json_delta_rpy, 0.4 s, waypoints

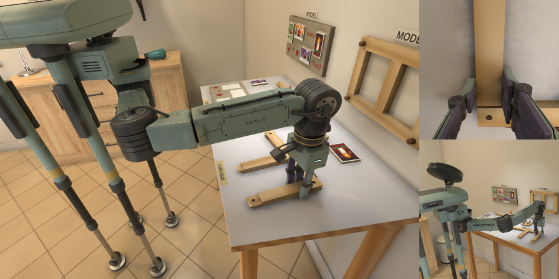R 735 -262 22, 0 0 -100, -36 93 0, 31. Base. Camera 598 -685 478, -16 80 -58, 99 12 -10

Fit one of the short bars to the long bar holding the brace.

{"arm": {"position": {"x": 0.0, "y": 0.0, "z": -1.0}, "rotation": {"roll": 0.0, "pitch": -0.4, "yaw": 0.0}, "grip": 0.35}}
